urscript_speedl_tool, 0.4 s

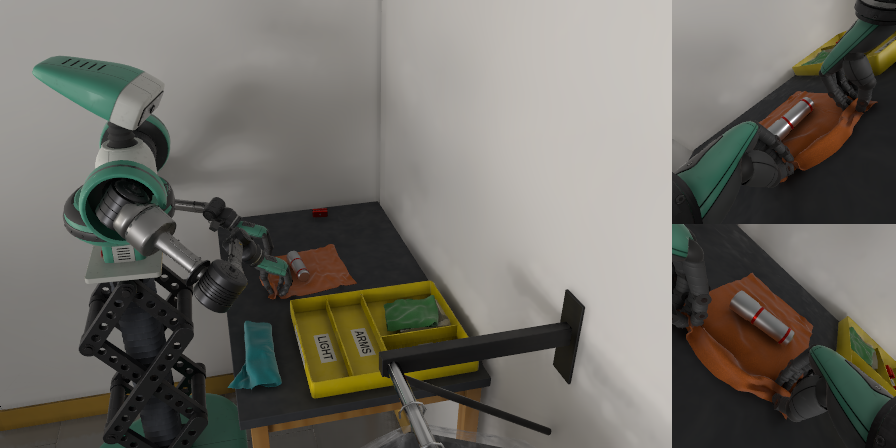R -205 1053 1591, -1 100 3, 94 0 34, 11, tips 15 31 124, 21 56 126, 4 58 125, -13 55 122, -28 59 109. L -256 1041 1747, 26 95 -16, -96 27 4, 0, tips 15 -42 125, 21 -55 126, 3 -49 126, -13 -47 121, -28 -49 109. Base. Camera 1069, -1 47 88, 100 3 0

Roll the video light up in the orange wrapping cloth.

speedl(in_tool([0.000, 0.012, 0.000, 0.00, 0.00, 0.00]), a=5) # right
rq_move(254) # right
set_thumb([0.000, 0.015, 0.000]) # right
set_index([0.000, -0.015, -0.002]) # right
set_middle([0.000, -0.016, 0.000]) # right
set_ring([0.000, -0.014, 0.001]) # right
set_little([0.002, -0.018, 0.000]) # right
speedl(in_tool([0.000, 0.000, 0.000, 0.00, 0.00, 0.00]), a=5) # left
rq_move(254) # left
set_thumb([0.000, 0.000, 0.000]) # left
set_index([0.000, 0.000, 0.000]) # left
set_middle([0.000, 0.000, 0.000]) # left
set_ring([0.000, 0.000, 0.000]) # left
set_little([0.000, 0.000, 0.000]) # left
set_base([0.000, 0.000, 0.000])
